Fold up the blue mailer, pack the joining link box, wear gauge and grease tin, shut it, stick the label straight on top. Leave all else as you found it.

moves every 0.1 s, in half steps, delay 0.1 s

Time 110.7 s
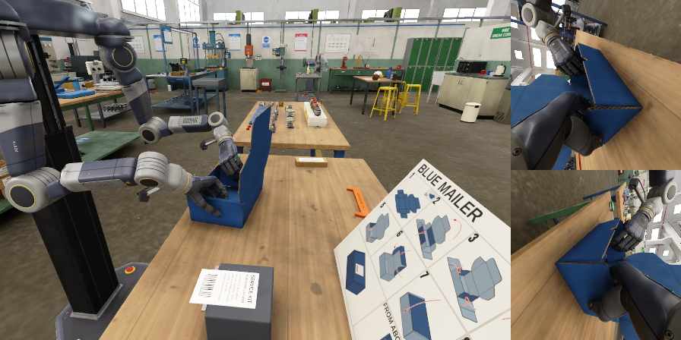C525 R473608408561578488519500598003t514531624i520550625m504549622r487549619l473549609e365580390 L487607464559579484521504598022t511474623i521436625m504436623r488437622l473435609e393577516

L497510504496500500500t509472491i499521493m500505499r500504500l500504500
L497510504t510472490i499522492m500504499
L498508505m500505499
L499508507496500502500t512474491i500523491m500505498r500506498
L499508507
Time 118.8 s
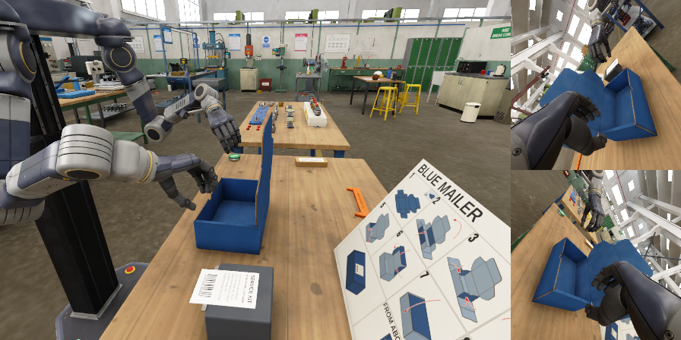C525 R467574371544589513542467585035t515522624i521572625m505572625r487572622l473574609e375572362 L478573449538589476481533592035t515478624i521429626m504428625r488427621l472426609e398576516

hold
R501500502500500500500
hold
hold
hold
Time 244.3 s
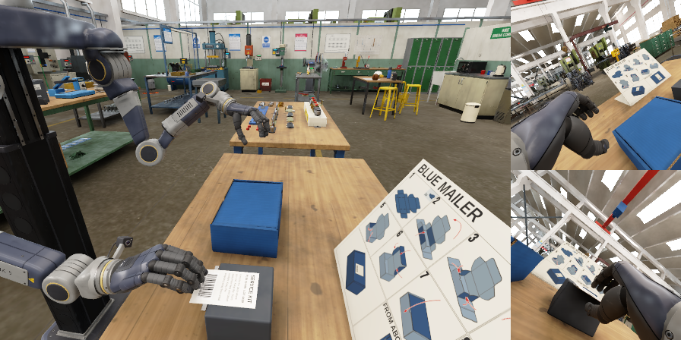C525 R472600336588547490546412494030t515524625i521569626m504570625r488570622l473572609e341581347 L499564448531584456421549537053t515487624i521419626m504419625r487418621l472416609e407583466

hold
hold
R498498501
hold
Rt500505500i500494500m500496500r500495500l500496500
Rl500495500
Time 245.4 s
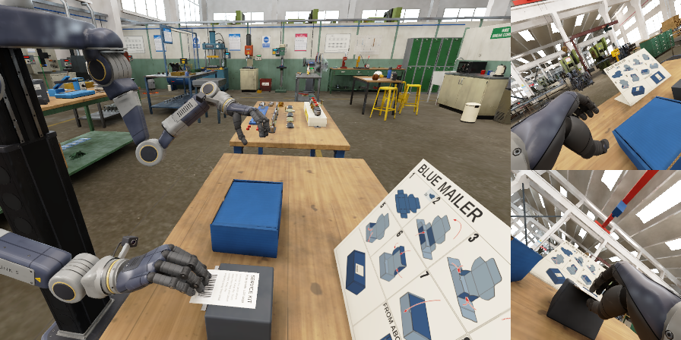C525 R474599336588547489546412494010t515533625i521556626m504561625r488560622l473562609e342582348 L499564448531584456421549537053t515487624i521419626m504419625r487418621l472416609e407583466

Rt500505500i500494500m500495500r500494500l500495500
Rt500505500m500495500r500494500l500495500
Rt500501500i500500499m500495500r500495500l500495500
Ri500500499m500495500l500495500
Rt500507498i500494498m500500499r500495500l500493500
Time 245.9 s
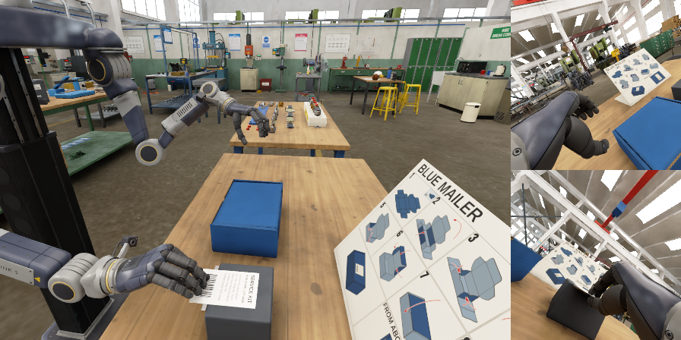C525 R474599336588547489546412494002t515536625i521552626m504553625r488552622l473555609e342582348 L499564448531584456421549537053t515487624i521419626m504419625r487418621l472416609e407583466

Rt501517494i500492497m500499498
Rt502525491i499489496m500497498
Rt502524490i499488495r501495497
Rt502522491i499487495r501493497
hold
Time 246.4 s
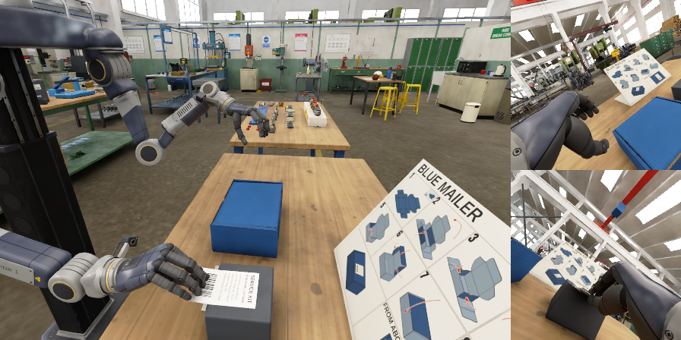C525 R474599336588546489546411494000t515540624i522551626m504552624r487550623l473549609e342582348 L499564448531584456421549537053t515487624i521419626m504419625r487418621l472416609e407583466

Rt502520492i497486494m500497498r501494497
Rr502493497
L499500498500502500500t500496500i500504499m500504500r500504500l500504500
R496498500 L505504488503514501500t500495500i500505499m500505500r500505500l500505500
R493492499 L512508475508528502500t500495500i500505500m500505500r500505500l500505500
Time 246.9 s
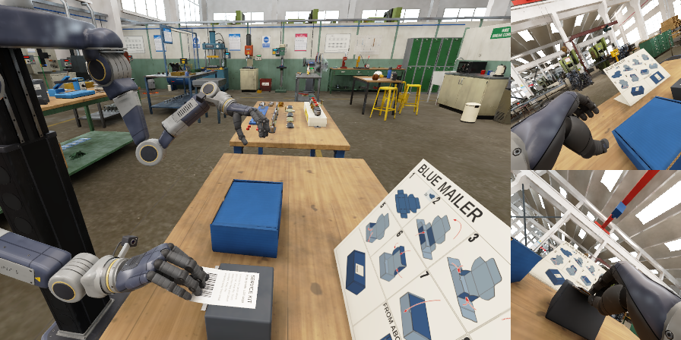C525 R474599336588546489546411494000t515540624i521550626m504552624r487550623l473549609e342582348 L499564447530584455421548539049t515486624i521421625m504421625r487421621l473419609e408583466

R487486501 L515512469510534501500t500496500i500504500m500505500r500505500l500505500
R480480502 L512510468510536501500t500496500i500504500m500505500r500505500l500505500
R477472504500500504500 L510510469510534501500t500496500i500505500m500505500r500505500l500505500
R477468504501500506500 L512510468510534501500t500496500i500504500m500505500r500505500l500505500
R475464505501500511500 L515512469510534501500t500496500i500504500m500505500r500505500l500505500e546466493
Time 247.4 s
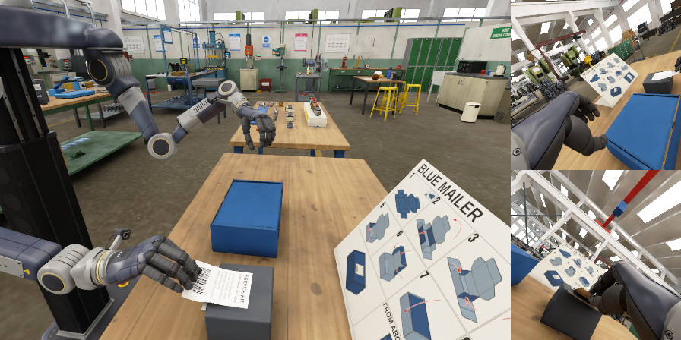C525 R470593336587549489548413494000t515541624i521550626m504552624r489544620l473549609e337579348 L503568437512589457440541568034t515478624i521429625m504430625r487429621l473428609e422576466

R472458504501500515500r500501500 L515510469510536501500t500496500i500504500m500505500r500505500l500505500
R471450505502498517500 L512510468510536501500t500496500i500504500m500505500r500505500l500505500
R473446505503498519500 L513510470510534501500t500496500i500504500m500505500r500505500l500505500
R475440505504500523500 L513510470509532500500t500495500i500504500m500505500r500505500l500505500
R477436504502500524500 L511510474507528501500t500495500i500504500m500505500r500505500l500505500
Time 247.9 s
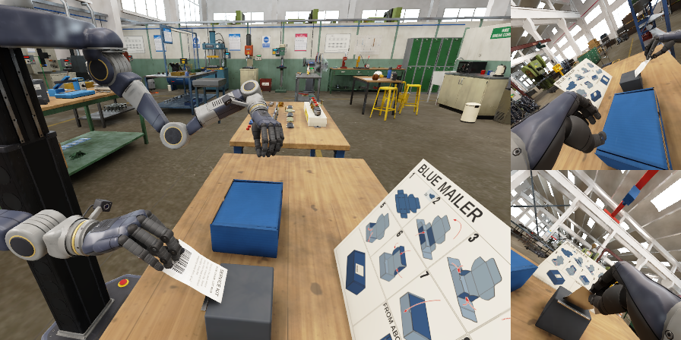C525 R462580337577563491563423492000t515541624i521550626m503553624r489545620l473549609e329576347 L507571429498593464465533588020t515472624i521436625m504438625r487438621l473436609e434565466

R479446503502500520500 L505506484504518500500t500495500i500505500m500505500r500505500l500505500
R485460506503500514500t502518493m501495498 Lt500495500i500505500m500505500r500505500l500505500
R495472512 L498498501t500495500i500505500m500505500r500505500l500505500
R502482520499502503500 Lt499495500i500505500m500505500r500505500l500505500
R510488535 Lt499495500i500505500m500505500r500505500l500505500
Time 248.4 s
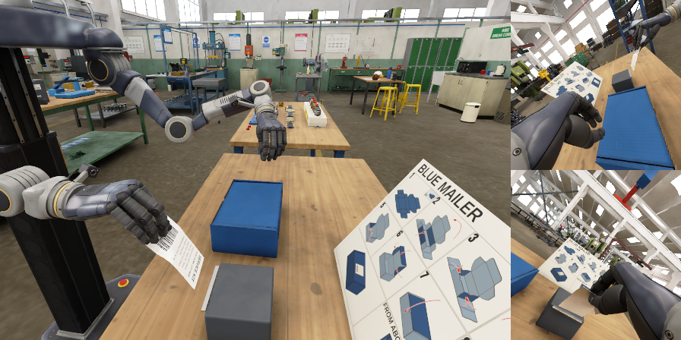C525 R459571339569572492571430491000t515541624i521550626m504553624r488545620l473549609e331575346 L508572427495594466472531591006t516465625i521442625m504445625r487445622l473443609e437562466

R514490551 Lt500495500i500505500
R519492567 Lt500495500i500505500
R523492579 Lt500498500i500501500
R529492591502502499500 Lt501490497i500506498m500503499
R531492599 Lt502479491i499512495m501506497
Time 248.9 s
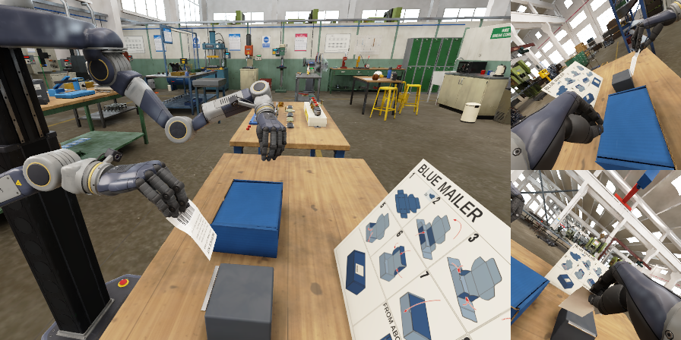C525 R466569358569572491571431490000t515541624i521550626m504553624r488545620l473549609e342585363 L508572427495594466472531591000t515459624i521448626m504450625r487449621l473447609e437562466

R532494601 Lt503477489i499513494
R534496600 Lt502487495i500508497m500503499
R534494600499500498500 Lt501498499i501503499m499500500
R534496600499502498500 Lt500501500i500502500
R534498600 Li499502499
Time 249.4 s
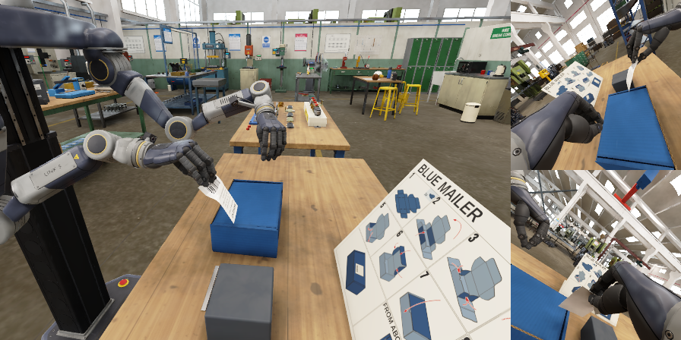C525 R475568383569572490571430489000t515541624i521550626m504553624r488545620l473549609e354588369 L508572427495594466472531591000t515457623i522447626m504451625r487449621l473447609e437562466

R536498599499500498500t503517493m500494497
R536498599499500498500 Lt500498499i500502499
R534498591499502498500e551496559
R520498557
R504498520
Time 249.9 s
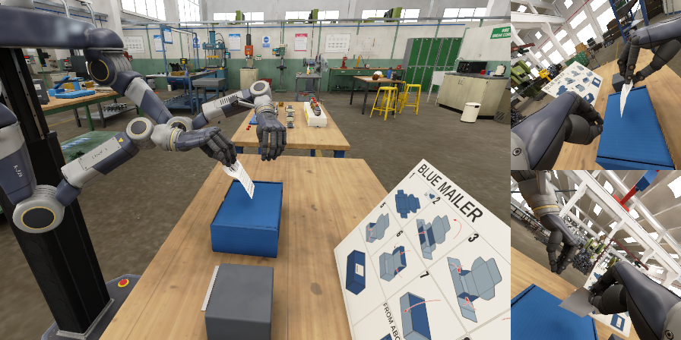C525 R485567408570571489570429488000t515541624i521550626m504552624r488545620l473549609e369589382 L508573427495594466472531591000t515458623i521448626m504451625r487449621l473447609e437563466

hold
hold
Lt500497499
hold
R499510498498500492500 Lt501497500i499503499
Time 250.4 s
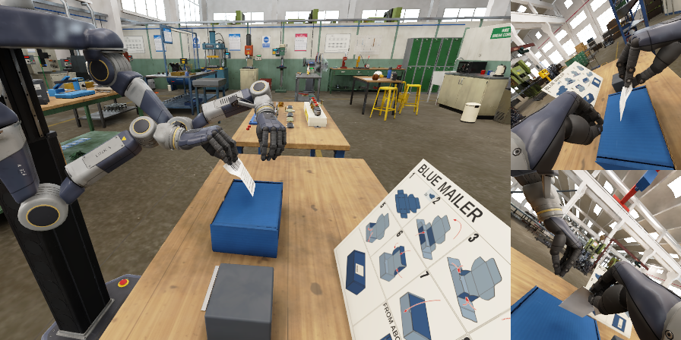C525 R485567409570571489570429488000t515541624i521550626m503552624r488545620l473549609e370588384 L508572427495594466472531591000t515458623i521448626m504451625r487449621l473447609e437563466

R496528497496500477500
R496542500494500469500
R496544500494500469500
R496542502495498475500
R498538501498498480500
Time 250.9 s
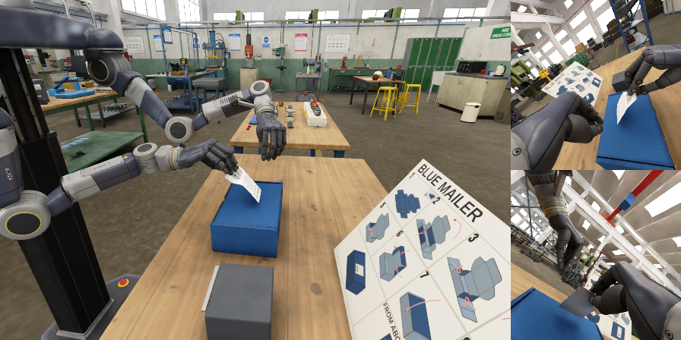C525 R485576409583554486553416491000t515541624i521550626m504552624r488545620l473549609e364589377 L508572427495594466472531591000t515458624i521448626m504451625r487449621l473447609e437563466

R500536500499500487500
R500532500499500489500
R498528501498500492500
R497526499m501494496
R499522498 Li500503499
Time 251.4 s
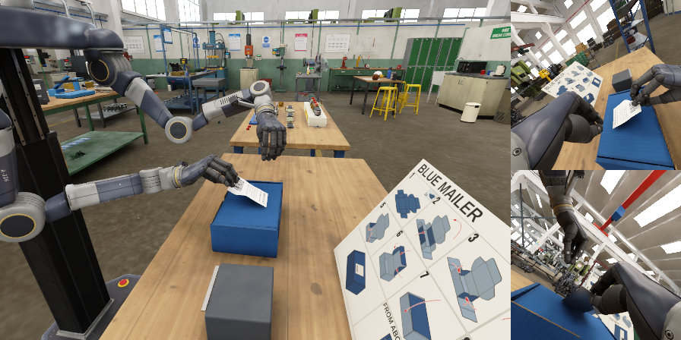C525 R485585409589544486543410493000t515541624i521550626m504552624r488545620l473549609e362589375 L508572427495594466472531591000t515458624i521448626m504451625r487449621l473447609e437563466

R499520498502500504500
R499518498501500506500 Lt500498499
R499516498501500511500
R499514498502500512500
R500510500504500516500
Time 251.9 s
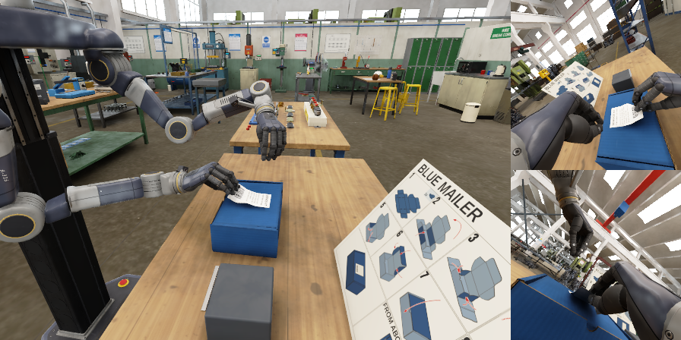C525 R486590409586549486549413492000t515541624i521550626m504552623r488545620l473549609e362589375 L508572427495594466472531591000t515458624i521448626m504451625r487449621l473447609e437563466

R499510498501502515500
hold
hold
Lt501497499
hold
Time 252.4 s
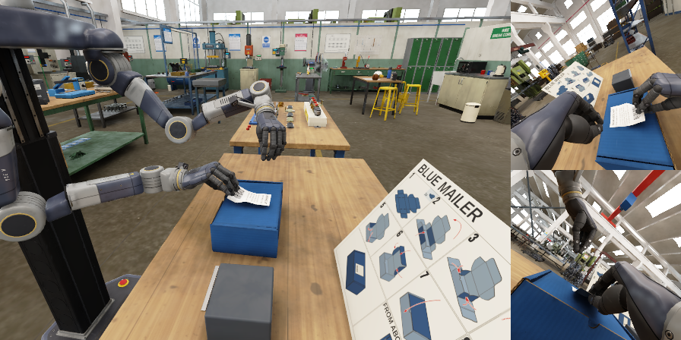C525 R485591410582555486555417492000t515541624i521550626m504553623r488545621l473549609e363589375 L508572427495594466472531591000t515458624i521448626m504451625r487449621l473447609e437563466

Rt501509497i499493498m500496499
Rt500499500i500499500m500499500
Rt500499500i500502500m500502500r500502500l500502500
Rt500498500i500503500m500503500r500503500l500503500
Rt500497500i500505500m500505500r500505500l500504500
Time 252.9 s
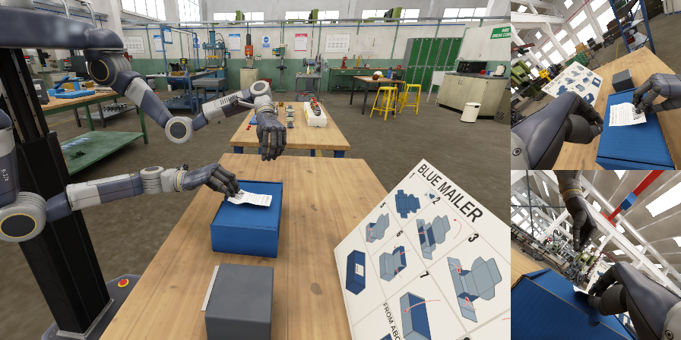C525 R486592409582556486555417491000t515539624i521551626m504554623r488546620l473550609e363590375 L508572427495594466472531591000t515458624i521448626m504451625r487449621l473447609e437563466

Rt500493500i500510500m500507501r500509500l500509500
Rt500492500m500505501r500513501l499512500
Rt500493500r499510501l500508500
Rm500501501r499506501l500506500
hold
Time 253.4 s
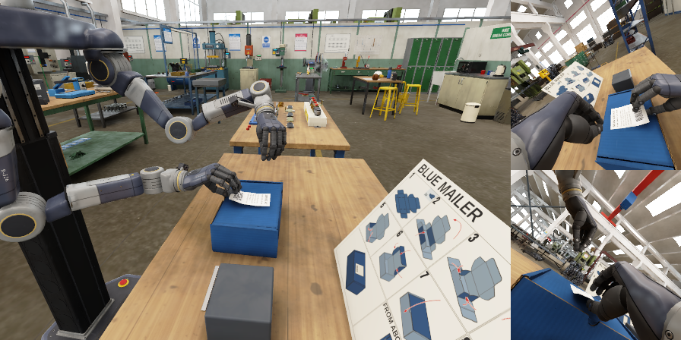C525 R486592409582556486555417491017t515530624i521562626m504561624r488560621l473562609e363589375 L508572427495594466472531591000t515458624i521448626m504451625r487449621l473447609e437563466

hold
Rr500501500 Lt500498499
hold
Rt499501500
hold
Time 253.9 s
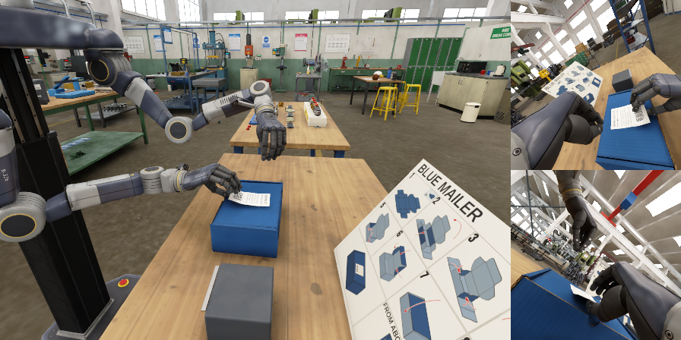C525 R486592409582556486555417491018t515529624i521562626m504562625r487562622l473565609e363589375 L508572427495594466472531591000t515458624i521448626m504451625r487449621l473447609e437563466

Rt499502500
hold
hold
Rt500501500 Lt501497500
Rt501501500
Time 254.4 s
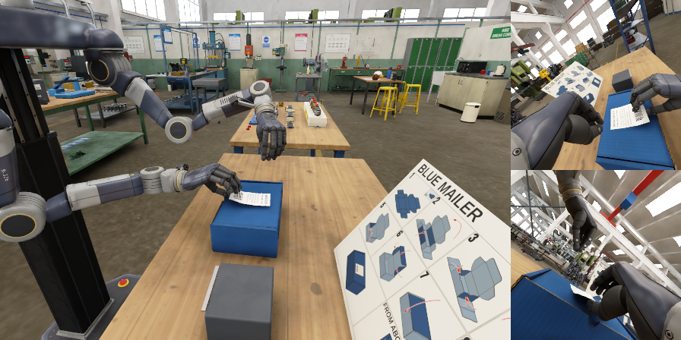C525 R486592409582556486555417491016t514531624i521562626m504562625r487562622l473565609e363589375 L508572427495594466472531591000t515458624i521448626m504451625r487449621l473447609e437563466

Rt501500500i500494500m500496500r500495500l500495500 Lt501497499
hold
Ri500494499m500496500r500495500l500495500
Ri500493499m500496500r500495500l500495500
Ri500495500m500496500r500495500l500495500
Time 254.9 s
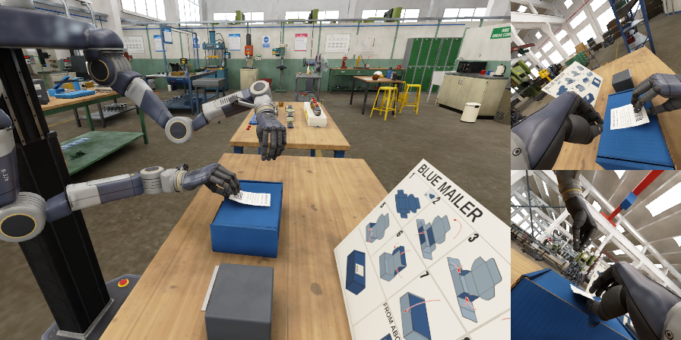C525 R486592409582556486555417491010t515531624i521555625m504557625r487557622l473559609e363589375 L508572427495594466472531591000t515458624i521448626m504451625r487449621l473447609e437563466

Ri500496500m500495500r500495500l500495500
Rm500495500
Rt500506499i500498499m500500499r500495500l500495500
Rt501513497i500495498m500500499
Rt502519493i499492496m500499498r500498500
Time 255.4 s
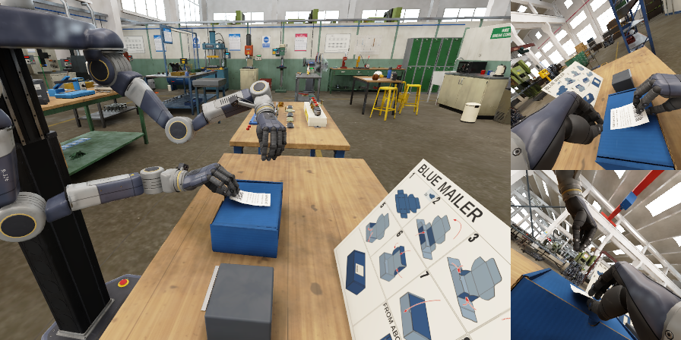C525 R486592409582556486555417491002t515534624i521549625m504552624r487550622l472552609e363589375 L508572427495594466472531591000t515458624i521448626m504451625r487449621l473447609e437563466

Rt501514495
Rt501513495i499490496m501496498r501497498l500499500
Rr501496498
Rt501513496m500496499r501497499l500499500
Rt501514495i499489495r500499500
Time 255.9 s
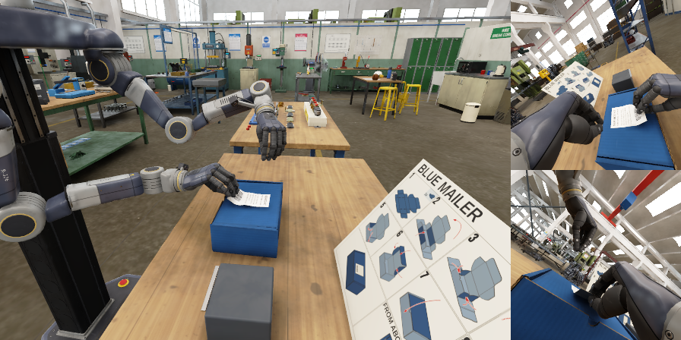C525 R486592409582556486555417491000t516539623i521549625m505551624r488547621l473549609e363589375 L508572427495594466472531591000t515458624i521448626m504451625r487449621l473447609e437563466

Rt501515494
Rt502516494i499488495m500496498r500498499
R500500500
R502500499502502499500
R502498499502506499500
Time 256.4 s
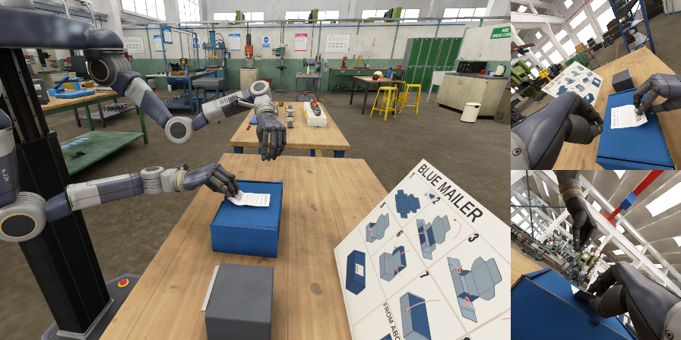C525 R486592409582556486555417491000t516538623i525547625m504551624r487547621l473549609e363589375 L508572427495594466472531591000t515458624i521448626m504451625r487449621l473447609e437563466

R502498499500508500500
R504500500500506500500 Lt500498499
R504500500500506500500
Rt502517493i494488494m501495498
R499500498500502500500
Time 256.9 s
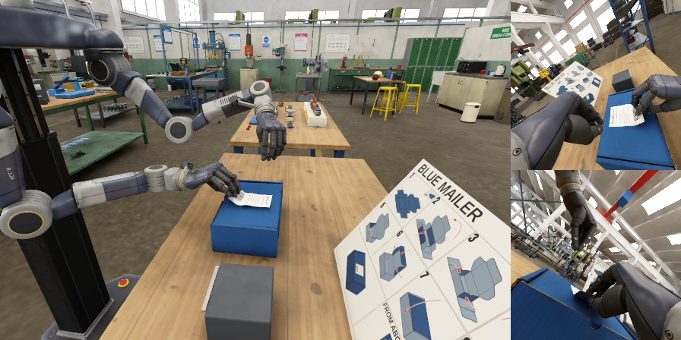C525 R487591409581556481554417487000t516538623i525547625m503551624r487547621l473549609e365589378 L508572427495594466472531591000t515458623i521448626m504451625r487449621l473447609e437563466

hold
Ri500488495
hold
Rt502509497i499494497m500498499r500499500 Lt501497500
Rt499500500i495500500m499500500r500500501
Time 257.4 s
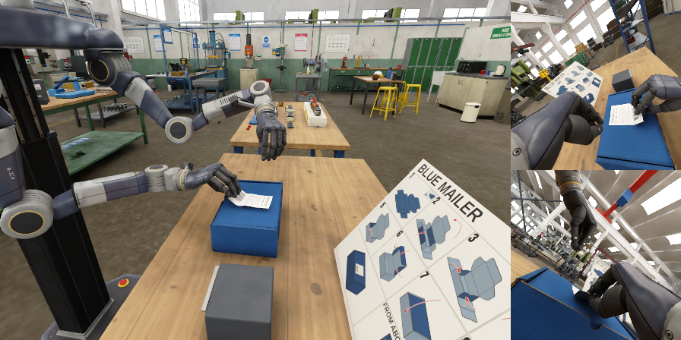C525 R487592408581556481554417487000t516538623i524547625m504550624r487547621l473549609e365589378 L508572427495594466472531591000t515458623i521448626m504451625r487449621l473447609e437563466

Rt499499500i496502500m500502500r500502500l500502500
Rt499497500i499502500m500503500r500504500l500503500
Rt500497500i499505500m500504500r500504499l500504500
Rt500494500i499514500m500508500r500508500l500509500
Rt501494500i500516500m500507501r500508499l499512500
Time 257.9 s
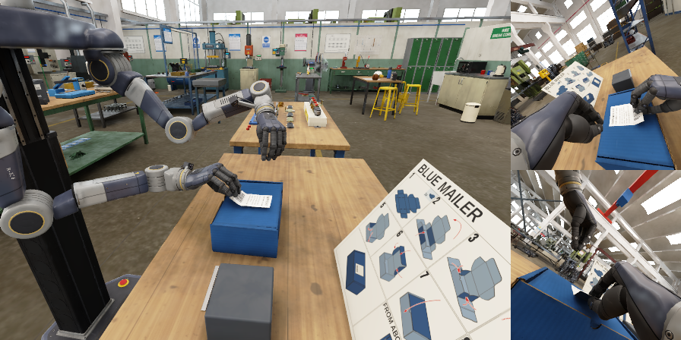C525 R487592408581556481554417487002t514534623i519549625m504554624r487551621l473553609e365589378 L508572427495594466472531591000t515458624i521448626m504451625r487449621l473447609e437563466

Rt501493501i502511500m500506501r500510500l500508500 Lt500497499
Rt501495501i502504500l500505500
hold
Ri501499500
hold
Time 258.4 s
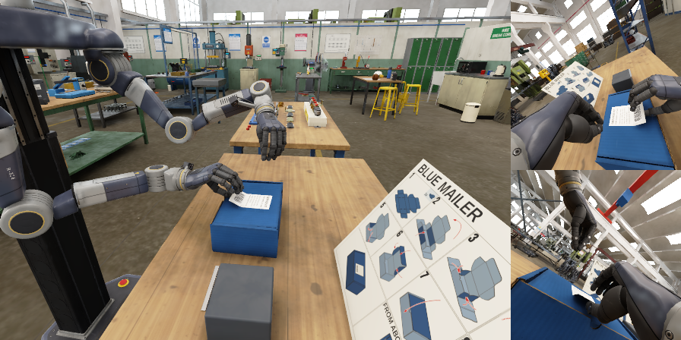C525 R487592408581556481554417487021t515526624i520562625m504562625r487562621l473564609e365589378 L508572427495594466472531591000t515458624i521448626m504450625r487449621l473447609e437563466

Rt501500500 Lt501498499
Rt501501500
hold
Rt501502500
hold
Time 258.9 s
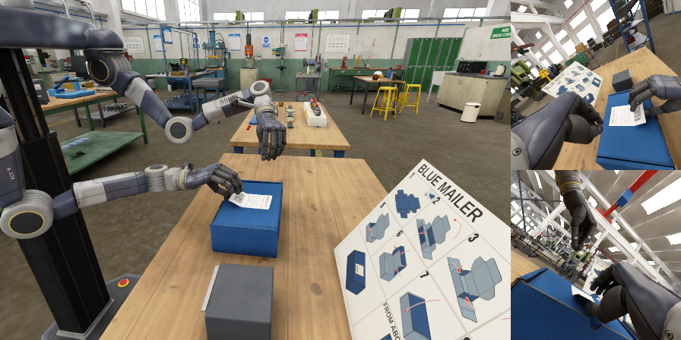C525 R487592408581556481554417487020t515527624i521562625m504562625r487562621l473564609e365589378 L508572427495594466472531591000t515458624i521448626m504451625r487449621l473447609e437563466

hold
Rt501501500 L491516464
L486532425
L483542411
L485544419
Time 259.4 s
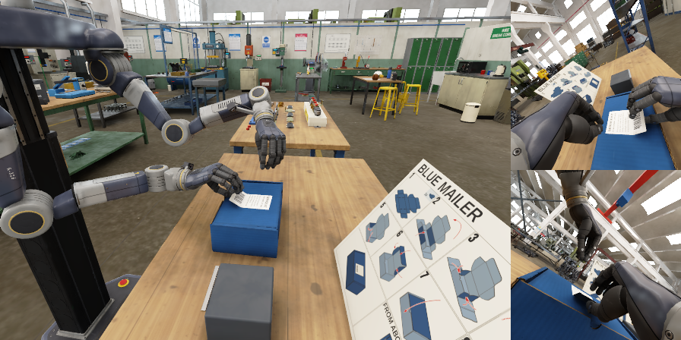C525 R487592408581556481554417487018t515528624i521562625m504562625r487562621l473564609e365589378 L507577417495594466472531591000t515458624i521448626m504451625r487449621l473447609e435564463

L487542439
L492540461
L495538482
L497536495
L497530499
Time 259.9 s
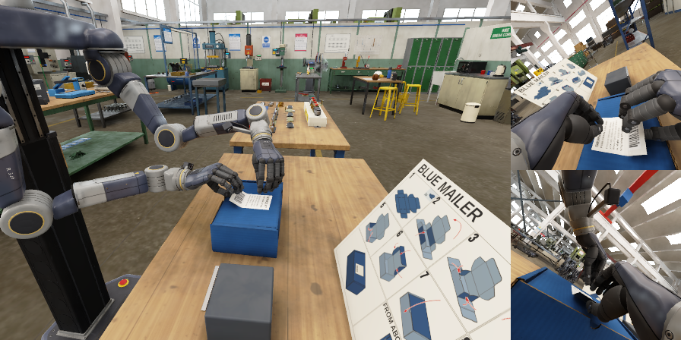C525 R487592408581556481554417487018t515528624i521562625m504562625r487562621l473564609e365589378 L505590405495594466472531591000t515458624i521448626m504451625r487449621l473447609e430568458

L498524501
Rt500501500 L498520501
R498498501 L498516501
L496512502
L496514502t502486495i499509497m501503499
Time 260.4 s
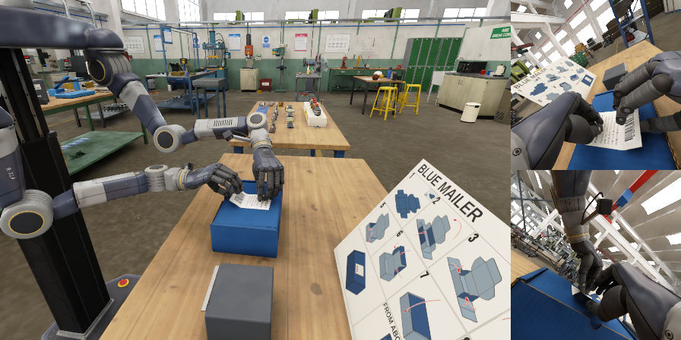C525 R487592408581556481554417487018t515528625i521562625m504562625r487562621l473564609e365589378 L505594405495594466472532591000t515458624i521448626m504451625r487449621l473447609e429568459

L498516501t503475488i498515493m501506497
Lt504470484i498519491m501508496
L496514502
hold
R498500501
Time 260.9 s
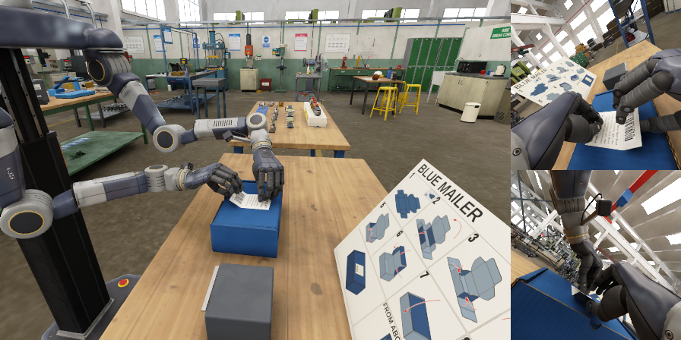C525 R487592408581556481554417487018t515529625i521562625m504562625r487562621l473564609e365589378 L505594404496594465473532591000t515453622i522448626m504451624r487449621l473447609e429568459

R490498503
R482498505
R478494505 Lt504477488i497517492m500506498
R472492506 Lt502485492i498512495m500503499
R469490506 Lt501494497i498506498m499501501
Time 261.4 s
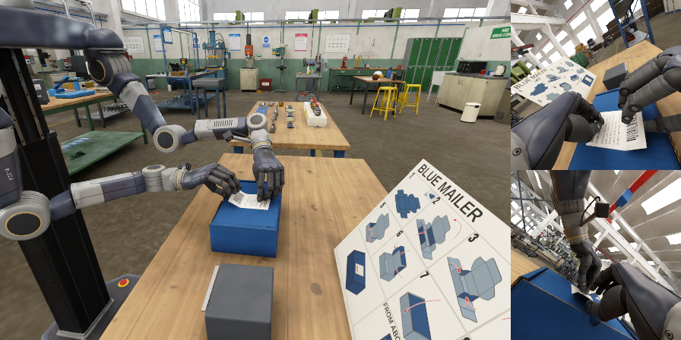C525 R484591409581555481554417487018t516529625i521562625m504562625r487562621l473564609e364589377 L505594404496594465473532591000t515451622i525449625m504451623r487449621l473447609e429568459

R473494501t500502500 Lt499505501i497500500m500499502
R469492490t500503500 L496514502502500504500t500505501m500499502
R464488476
R465480462500498504500
R468470447502498508500 Lt500502500i500501500
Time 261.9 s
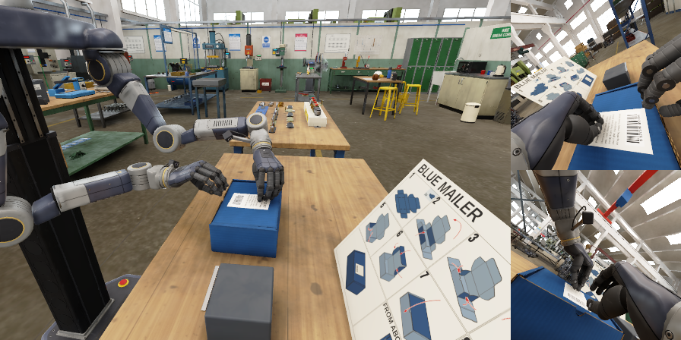C525 R474588405580557482555418487015t516532624i521562625m504562625r487562621l473564609e357589368 L505594405496594465472532591000t515455622i522448626m504451624r487449621l473447609e429568459

R471460430504496516500 Lm499498502
R470452421505492525500
R469452414504490528500e459486468
R469460414503490526500e465486474
R471470418500488525500e472488474
